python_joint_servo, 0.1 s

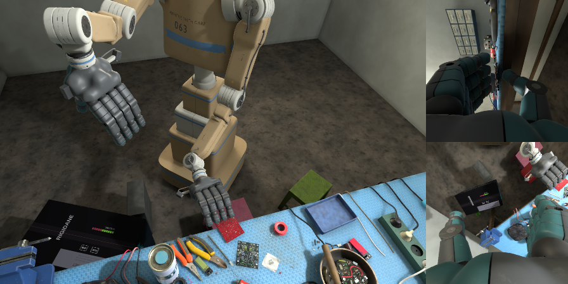R joints 90 -4 36 17 -117 -59, 652 43 387, 0 0 -100, 0 100 0, 156, tips 0 -96 181, 43 93 184, 14 93 184, -14 93 184, -43 93 184. L joints 18 -1 46 -105 -61 121, 602 410 5, 62 79 -4, -3 -4 -100, 25, tips 0 26 180, 43 -25 183, 14 -25 183, -14 -25 183, -43 -25 183. Torso joints 487. Camera 985 569 914, -58 -30 -76, -48 87 3
right.servo_j([1.573, -0.069, 0.628, 0.303, -2.045, -1.038])
right.gripper.move(0.156)
right.move_thumb(0.000, -0.096, 0.181)
right.move_index(0.043, 0.093, 0.184)
right.move_middle(0.014, 0.093, 0.184)
right.move_ring(-0.014, 0.093, 0.184)
right.move_little(-0.043, 0.093, 0.184)
left.servo_j([0.318, -0.018, 0.810, -1.825, -1.056, 2.113])
left.gripper.move(0.025)
left.move_thumb(0.000, 0.026, 0.180)
left.move_index(0.043, -0.025, 0.183)
left.move_middle(0.014, -0.025, 0.183)
left.move_ring(-0.014, -0.025, 0.183)
left.move_little(-0.043, -0.025, 0.183)
torso.move(0.487)

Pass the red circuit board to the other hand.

right.servo_j([1.574, -0.069, 0.626, 0.303, -2.044, -1.038])
left.servo_j([0.318, -0.018, 0.810, -1.824, -1.056, 2.112])
left.gripper.move(0.019)
left.move_thumb(0.000, 0.024, 0.180)
left.move_index(0.043, -0.021, 0.183)
left.move_middle(0.014, -0.021, 0.183)
left.move_ring(-0.014, -0.021, 0.183)
left.move_little(-0.043, -0.021, 0.183)
